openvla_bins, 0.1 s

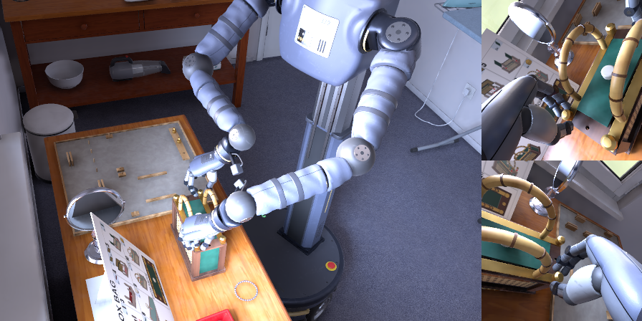R -117 89 1470, -9 74 67, -99 -2 -12, 15, tips 15 32 125, 24 61 125, 6 62 126, -10 43 56, -22 41 51. L -114 222 1320, -8 74 67, 98 20 -10, 15, tips 15 -32 124, 25 -63 126, 6 -60 126, -10 -43 56, -22 -42 51. Base. Camera 1202, 9 -74 -67

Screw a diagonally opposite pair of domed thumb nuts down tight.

128 128 128 130 112 114 60 128 128 128 128 128 128 128 128 128 128 127 130 128 127 130 128 128 128 131 107 110 58 128 128 128 128 128 128 128 127 128 128 129 130 128 130 130 128 128 128
